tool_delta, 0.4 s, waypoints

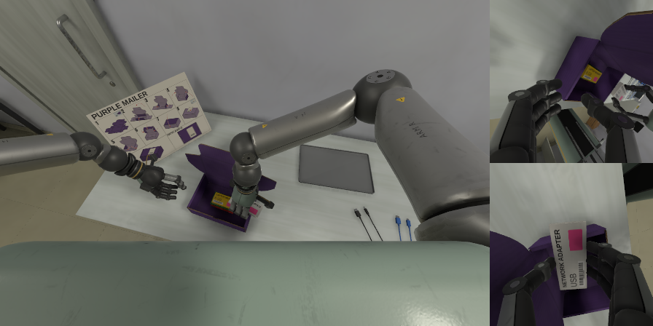R 4 675 217, -1 100 -4, -49 -4 -87, 45, tips 0 -33 145, 23 30 146, 0 30 146, -23 30 146. L -250 668 270, 58 81 -8, 81 -56 16, 30, tips 0 25 145, 23 -23 147, 0 -23 147, -23 -23 146. Base. Head 0 60. Camera 802, 0 87 50, 100 0 0

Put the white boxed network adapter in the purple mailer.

R409509536500500480485t500512498i500495499m500494499r500494499 L500500500500500500501t500500500i500500500m500499500r500500500 B500500500 E501499
